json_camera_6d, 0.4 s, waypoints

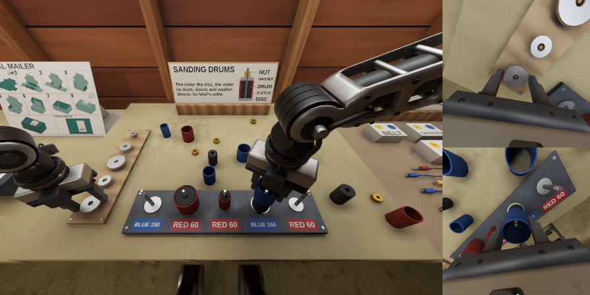R 107 98 341, 0 68 73, 87 36 -34, 50. L -351 146 392, 0 69 73, 92 -28 27, 55. Base. Head 0 47. Camera 1260, 0 -68 -73
{"right": {"position": [0.107, 0.098, 0.341], "rotation": [0.498, -0.634, 0.592, 0.867, 0.362, -0.341], "gripper": 0.050}, "left": {"position": [-0.351, 0.146, 0.392], "rotation": [-0.386, -0.672, 0.632, 0.923, -0.279, 0.266], "gripper": 0.055}, "base": [0.000, 0.000, 0.000], "head": [0.000, 0.820]}

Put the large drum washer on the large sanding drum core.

{"right": {"position": [0.106, 0.125, 0.371], "rotation": [0.497, -0.636, 0.590, 0.868, 0.364, -0.339], "gripper": 0.047}, "left": {"position": [-0.351, 0.145, 0.392], "rotation": [-0.382, -0.674, 0.632, 0.924, -0.277, 0.263], "gripper": 0.045}, "base": [0.000, 0.000, 0.000], "head": [0.000, 0.820]}
